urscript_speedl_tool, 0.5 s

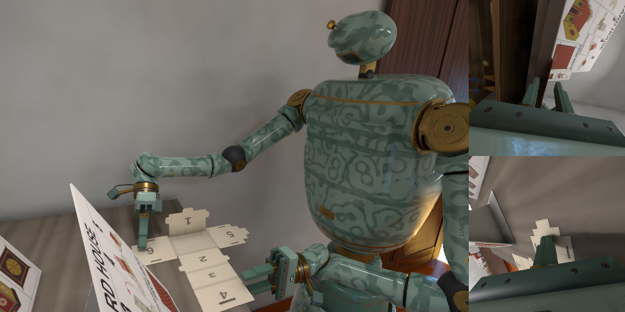R -209 407 606, 12 76 -63, -32 63 71, 0. L 55 423 501, -89 0 -45, 0 -100 0, 30. Base. Camera 1205, 2 26 97, 100 -7 0

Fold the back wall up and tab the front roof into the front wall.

speedl(in_tool([0.001, 0.003, 0.005, 0.00, 0.00, 0.00]), a=5) # right
rq_move(255) # right
speedl(in_tool([0.001, 0.000, 0.009, 0.00, 0.00, 0.00]), a=5) # left
rq_move(185) # left
set_base([0.000, 0.000, 0.000])
